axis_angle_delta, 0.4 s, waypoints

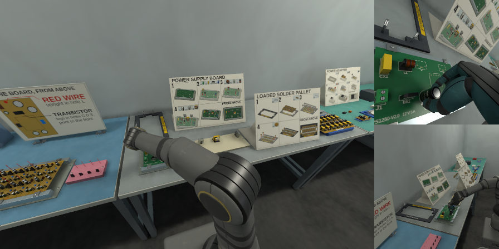R 445 149 53, -2 0 -100, 71 -71 -1, 12, tips 13 21 104, 13 54 105, 6 37 55. Base. Camera 24 136 528, 78 -21 -59, -26 -97 0

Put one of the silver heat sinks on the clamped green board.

position: 0.1 -0.1 0.9; rotation: -0.34 -0.94 0.00 0.3; gripper: 1.7; thumb: 0.0 -0.2 0.0; index: 0.0 0.5 0.0; middle: 0.0 0.0 0.4
base: 0.0 0.0 0.0
